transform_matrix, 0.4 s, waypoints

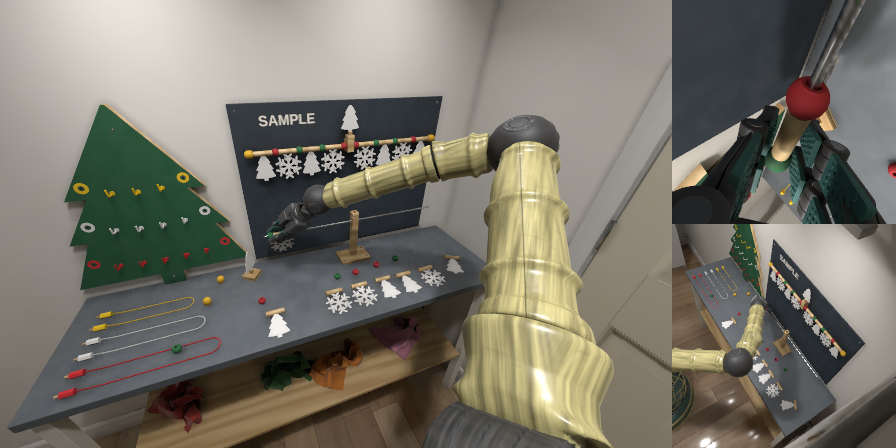R 813 -394 169, 64 31 -70, -76 31 -57, 22. Base. Head -41 31. Camera 118 -61 652, 65 -56 -51, -65 -76 0
matrix: -0.037 -0.764 0.644 0.813 -0.900 0.306 0.311 -0.394 -0.435 -0.568 -0.699 0.169; gripper: 0.022
base: 0.000 0.000 0.000
head: -0.713 0.534

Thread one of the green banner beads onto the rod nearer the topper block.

matrix: -0.037 -0.764 0.644 0.810 -0.900 0.306 0.311 -0.402 -0.434 -0.568 -0.699 0.169; gripper: 0.040
head: -0.711 0.534
